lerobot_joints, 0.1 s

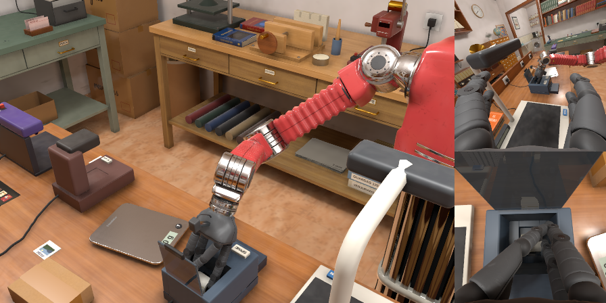R joints 38 41 -25 97 -141 85 -65, 625 -354 88, 51 -1 -86, -2 -100 0, 0, tips 18 23 143, 18 33 158, -18 26 158, -18 -24 158. L joints 35 36 -10 139 -100 60 -109, 418 66 395, 40 -91 -12, -88 -35 -31, 126, tips 18 74 147, 18 -74 147, -18 -74 147, -18 74 147. Torso joints 466. Camera 1110 111 835, -66 -52 -54, -62 78 -1
{"right_j1.pos": 38.1, "right_j2.pos": 40.8, "right_j3.pos": -25.0, "right_j4.pos": 97.4, "right_j5.pos": -141.5, "right_j6.pos": 84.5, "right_j7.pos": -65.1, "right_grip.pos": 0, "right_thumb_x.pos": 18.4, "right_thumb_y.pos": 23.4, "right_thumb_z.pos": 143.1, "right_index_x.pos": 18.4, "right_index_y.pos": 33.1, "right_index_z.pos": 157.8, "right_middle_x.pos": -18.4, "right_middle_y.pos": 26.3, "right_middle_z.pos": 157.8, "right_ring_x.pos": -18.4, "right_ring_y.pos": -24.2, "right_ring_z.pos": 157.7, "left_j1.pos": 34.5, "left_j2.pos": 36.4, "left_j3.pos": -9.9, "left_j4.pos": 139.4, "left_j5.pos": -99.6, "left_j6.pos": 60.2, "left_j7.pos": -109.0, "left_grip.pos": 100, "left_thumb_x.pos": 18.4, "left_thumb_y.pos": 74.0, "left_thumb_z.pos": 146.6, "left_index_x.pos": 18.4, "left_index_y.pos": -74.1, "left_index_z.pos": 146.5, "left_middle_x.pos": -18.4, "left_middle_y.pos": -74.1, "left_middle_z.pos": 146.5, "left_ring_x.pos": -18.4, "left_ring_y.pos": 74.1, "left_ring_z.pos": 146.5, "t1.pos": 466.1}

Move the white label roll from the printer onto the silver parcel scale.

{"right_j1.pos": 39.4, "right_j2.pos": 41.7, "right_j3.pos": -24.6, "right_j4.pos": 98.9, "right_j5.pos": -140.5, "right_j6.pos": 86.3, "right_j7.pos": -64.6, "right_grip.pos": 0, "right_thumb_x.pos": 18.4, "right_thumb_y.pos": 41.4, "right_thumb_z.pos": 129.1, "right_index_x.pos": 18.4, "right_index_y.pos": 9.1, "right_index_z.pos": 155.8, "right_middle_x.pos": -18.4, "right_middle_y.pos": -3.7, "right_middle_z.pos": 150.8, "right_ring_x.pos": -18.4, "right_ring_y.pos": 4.8, "right_ring_z.pos": 151.7, "left_j1.pos": 34.5, "left_j2.pos": 36.4, "left_j3.pos": -9.9, "left_j4.pos": 139.5, "left_j5.pos": -99.6, "left_j6.pos": 60.2, "left_j7.pos": -109.0, "left_grip.pos": 100, "left_thumb_x.pos": 18.4, "left_thumb_y.pos": 74.0, "left_thumb_z.pos": 146.6, "left_index_x.pos": 18.4, "left_index_y.pos": -74.1, "left_index_z.pos": 146.5, "left_middle_x.pos": -18.4, "left_middle_y.pos": -74.1, "left_middle_z.pos": 146.5, "left_ring_x.pos": -18.4, "left_ring_y.pos": 74.1, "left_ring_z.pos": 146.5, "t1.pos": 466.2}
